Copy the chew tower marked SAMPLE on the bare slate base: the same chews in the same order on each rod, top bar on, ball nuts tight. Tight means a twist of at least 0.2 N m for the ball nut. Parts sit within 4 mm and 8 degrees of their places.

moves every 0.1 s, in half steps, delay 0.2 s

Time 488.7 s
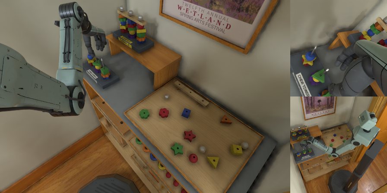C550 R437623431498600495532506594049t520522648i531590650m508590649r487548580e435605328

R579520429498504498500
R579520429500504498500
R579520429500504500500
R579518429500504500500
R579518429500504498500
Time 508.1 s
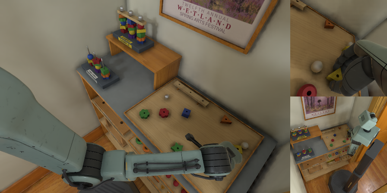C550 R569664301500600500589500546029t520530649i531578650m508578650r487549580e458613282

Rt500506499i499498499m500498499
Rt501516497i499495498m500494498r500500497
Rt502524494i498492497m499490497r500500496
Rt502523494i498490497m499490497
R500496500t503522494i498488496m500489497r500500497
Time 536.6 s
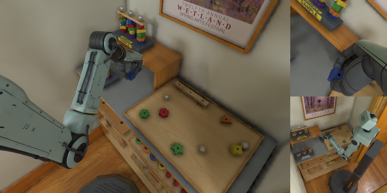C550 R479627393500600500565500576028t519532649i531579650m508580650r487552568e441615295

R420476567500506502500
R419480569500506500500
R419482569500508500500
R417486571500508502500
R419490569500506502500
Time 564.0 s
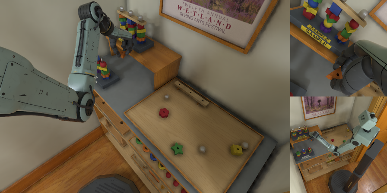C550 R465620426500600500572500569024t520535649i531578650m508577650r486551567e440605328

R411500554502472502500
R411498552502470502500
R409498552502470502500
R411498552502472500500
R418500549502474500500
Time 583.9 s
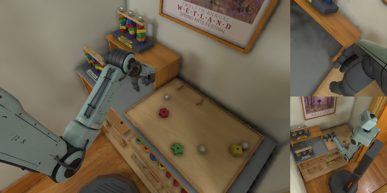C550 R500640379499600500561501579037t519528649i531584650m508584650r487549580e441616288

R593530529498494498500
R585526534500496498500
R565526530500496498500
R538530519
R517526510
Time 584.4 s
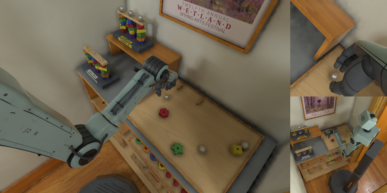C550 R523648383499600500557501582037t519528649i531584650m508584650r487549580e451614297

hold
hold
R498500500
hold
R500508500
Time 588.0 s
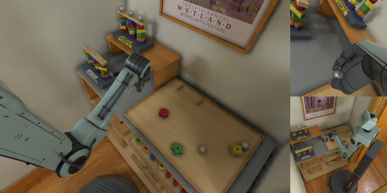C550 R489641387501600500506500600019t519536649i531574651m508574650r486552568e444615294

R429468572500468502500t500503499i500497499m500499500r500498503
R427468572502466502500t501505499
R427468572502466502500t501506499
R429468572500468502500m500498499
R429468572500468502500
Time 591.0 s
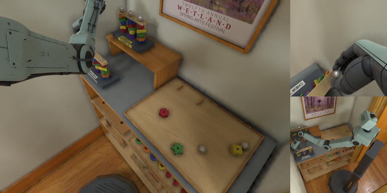C550 R415625453500600501413500549019t519536649i531574651m508574650r486550570e440582358

Rr500499503
Rt500503499r500498504
R500502500m500500499
Rr500499502
Rt501506499m500499499
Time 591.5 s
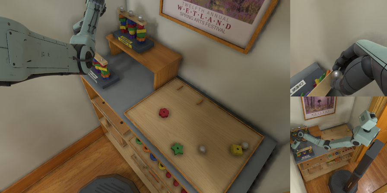C550 R415626453500600500413500549020t519535649i531574650m508574650r486549573e440583358

R500502500500512500500t501510498i499495498m500497499r500501498
R502502500500536500500t501512497i499494498m500496499r500501497
R500500500500554500500r500501497
R500500500500566500500t502510498r500501497
R500502500500572500500t502509498r500501497
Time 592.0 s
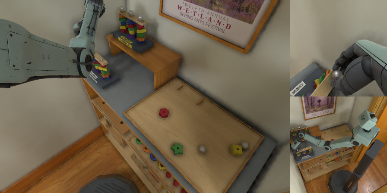C550 R415626453500600500420500559019t519536648i531573650m508574650r486550572e439586355

R500502500500572498500i499495499r500501497
R500502500500570498500t502508498m500497499r500501498
R500502500500570498500t502507499
R500502500500570498500t502506499i499496499m500498499
R500502500500568498500t502505499r500500501
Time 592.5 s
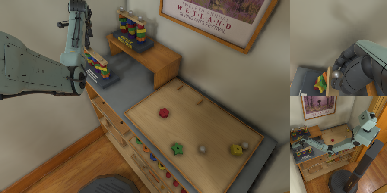C550 R415626453500600500473500596019t519536648i531573650m508574650r486551568e433595344

R500502498500568498500t501505499i499497499m500499500r500499502
R500502498500564498500t501504499r500499503
R500502500500556500500t501503499i499497499r500499503
R500500500498534500500r500499503
R500500498498512498500t502504499r500499503
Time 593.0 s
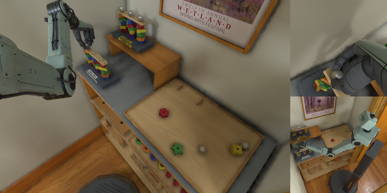C550 R415626453500600500537500593019t519536649i531574650m508575650r486551570e424595343

Rt502506499i499496499m500498499r500499501
Rt502508499i499495499m500497499r500500499
R502500500500500500500t501508498r500501497
Rt501506499i499496499
R500500498500498500500t500502499i500498499m500499499r500500501
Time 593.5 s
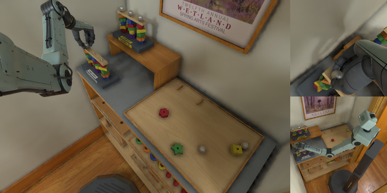C550 R415626453500600500551500586019t520536648i531574651m508575650r486550572e422594344

R500498498500492500500t500499500i500501500m500501500r500499502
R500498498500476500500r500499502
R500498498500458500500t500499500i500501500m500501500
R500498498502444500500t500499500m500502500
R500498500502436502500t500497500i500502500m500503500
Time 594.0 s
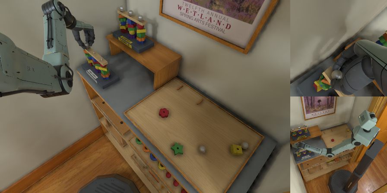C550 R415626453501600500539500592022t520535649i531576651m508575650r486549572e424595343

R500500500500430502500i499502499m500503500
R502500500502430502500t500499500
R502500500502430502500
R502498500502430502500i500502500m500501500r500499504
R502498500500430502500r500499505
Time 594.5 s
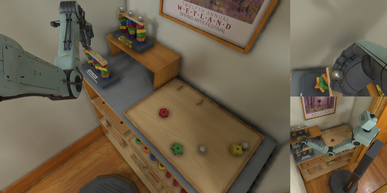C550 R415626453500600501484500599027t519532649i530578650m508579650r486549572e431596342

R502498500500428502500i500501500r500499505
R500500502500428502500r500500503
R500500502500434502500r500500502
R502498500500442504500
R502496500500446504500r500500501
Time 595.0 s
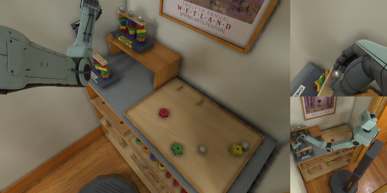C550 R415626453500600501421499562028t519533649i530580650m508580650r486548578e440586355

R502498500500448502500
R500498500500452500500
R500498502500460500500
R498498502500466500500
R500498500500470500500
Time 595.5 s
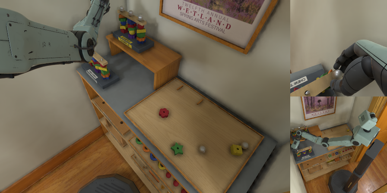C550 R416626453498600501402498520028t519533649i530580650m508580650r486548580e442573366

R500498498498482500500
hold
R500500500500500500500
hold
Rt500501500i500498500m500497500
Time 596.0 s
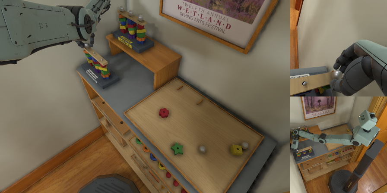C550 R415626453497600500400497499028t519533649i530580650m508580650r486548580e442560373

R500500500500504500500t500505500i500495500m500494500
R500500500500508500500
R500500500500520500500t500501500i500499500m500499500
R500500500500532500500t501506498i500498499m500497498r500500499
R500502498500540500500t501513496i499495498m500494497r500500496
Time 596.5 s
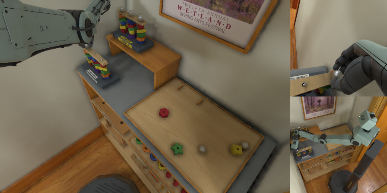C550 R415626453497600500400497504021t519535649i530576650m508576651r486548580e442562372

R500500498500546500500t502517495i499493497m499492496
R500498498500552500500i499493498m499492497r500500496
R498498498502554500500t502516495i499492498m499491497r500500497
R498498498502556500500r500500497
R498498498500564500500m500492497r500501497
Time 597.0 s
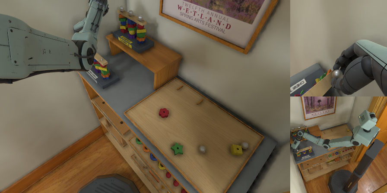C550 R415626453498600501413498550017t519538648i530575649m507574649r486548574e441584357

R498498498500570500500r500501497
R498498498500570500500
R498498500500570498500t502515496r500501497
R498498500500568498500
R498498500502566498500
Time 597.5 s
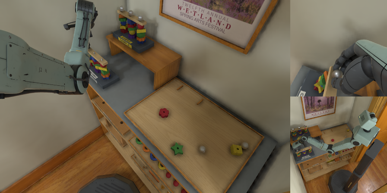C550 R415627453498600502455498589017t519538648i531575649m508574649r486549571e436594345

R498498500500566498500t502513496i499493498m500493497r500502498
R498498500500568498500t502512496i499494498
R498498500500568498500t502511497m500494498
R498498500500564498500
R500498500498558498500t501512497
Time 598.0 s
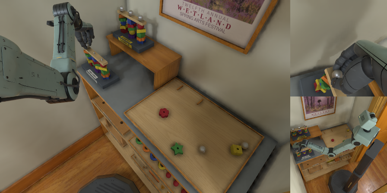C550 R415626453500600503525497597018t520538648i531575649m508574650r486552567e426597340

R500498500498538498500
hold
Rt501510498i499495499m500495498
Rt501507498i499496499m500496498
hold
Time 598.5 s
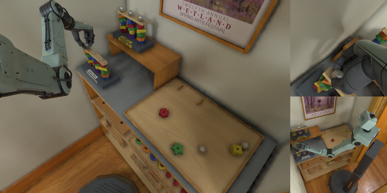C550 R415627453501600503551497586018t519538648i531575649m508574650r486552567e422595343

Rt501507498i499496499
Rt501504499i500498499m500498499
R500498500500496500500t500501500i500499500m500499500
R500498500500486500500t500499500i500501500m500501500
R500498498500468500500
R502498498500450500500t500499500i500501500m500501500
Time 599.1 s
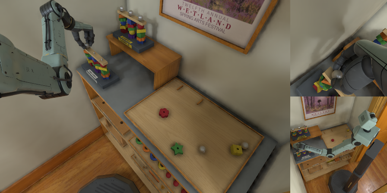C550 R415626453501600502547497588020t520536648i531576650m508575650r486552567e422595342

R502498500500440500500t500499500i500501500m500501500
R502500500500434502500t500498500i500503500m500503500
R502500500500432502500t500498500
R502500500500432502500i500501500m500501500
R502500500500432502500m500501500r500498505
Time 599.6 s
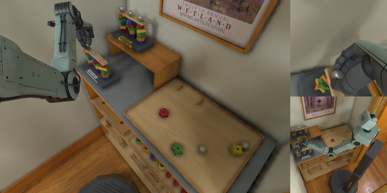C550 R415626453501600502492498600026t519534648i531579650m508579650r486552567e430597341

R502500500500432502500r500496508
R500502500500430502500t500499500r500497509
R500500500500430502500i500501500r500499507
R502500500500430502500
R502500500498436502500r500500503
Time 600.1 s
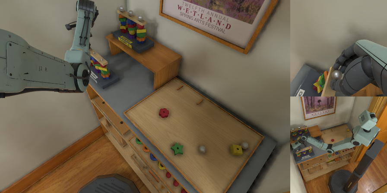C550 R415626453499600503437497578027t519533648i531579650m508580650r486548576e437593347

R500500500498442502500
R502498500498446502500
R502498500498450500500
R500498500500456500500
R498500500500462500500
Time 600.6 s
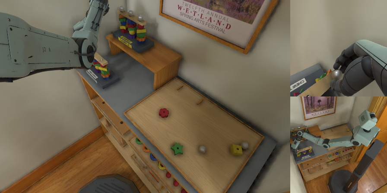C550 R415626453497600501405497531028t519533648i531580650m508580650r486548580e442579361

R500500500500466500500
R500498500500474500500
R500498500500486500500
hold
hold
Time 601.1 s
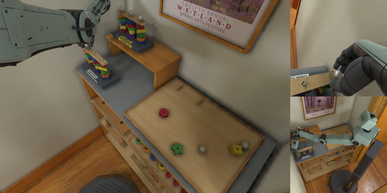C550 R415626453497600501400497500028t519533648i531580650m508580650r486548580e442562372

hold
R500500500498504500500t500502500i500498500m500497500
R500500500498510500500t500504500i500496500m500495500
R500500500500520500500i500496500
R500500498500530500500t500504500i500496500
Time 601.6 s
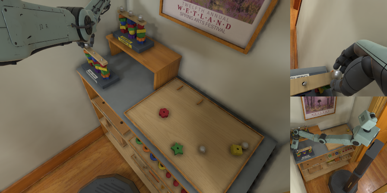C550 R415626453497600500400497501026t519534648i531579650m508578650r486548580e442560373

R500500498500538500500t501504499i500499500m500498499r500500499
R500500498500548500500t502510497i499496498m500495497r500500497
R500500498502552500500t502516495i499494497m500492496r500500496
R498500498502554500500m500491496
R498500498500558500500t502516495i499492498r500500497
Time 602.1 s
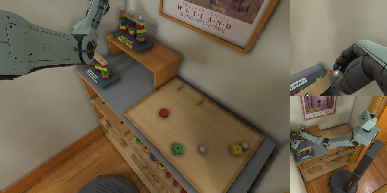C550 R415626453498600501409498541019t520538648i531575649m508575649r486548577e441580360

R498498498500564500500m499491497r500500497
R498498498500568500500r500500497
R498500500500570500500r500501497
R498500500500570498500m500490496r500501497
R498498500502568498500
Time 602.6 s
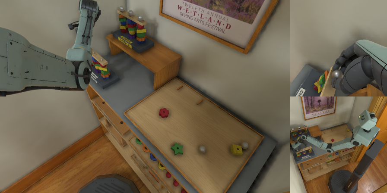C550 R415626453498600501444498583018t519538648i531575649m507575650r486548573e438592348

R498500500500568498500r500501497
R500500500500568498500
R500500500500568498500
R500500500500566498500r500502499
R500500500498564498500
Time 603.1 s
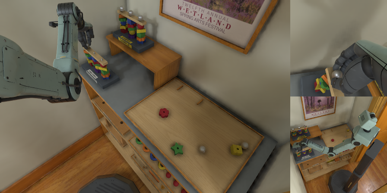C550 R415626453499600503513497599018t520538648i531575649m508575649r486550568e428598340

R500500500498558498500
R500498500500536498500
R500498500500514498500
Rt501513496i499494498m500492497
Rt500510498i499496499m500494498r500500499
